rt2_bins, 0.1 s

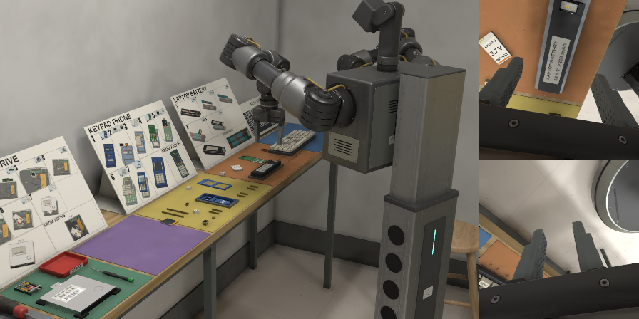R 437 -267 87, 0 0 -100, -99 10 0, 32. L 523 52 122, 0 0 -100, -91 -41 0, 80. Base. Camera -1164 1528 811, 74 -59 -32, -62 -78 1

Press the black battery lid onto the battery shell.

1 128 128 128 128 128 128 181 128 128 128 128 128 128 69 128 128 128
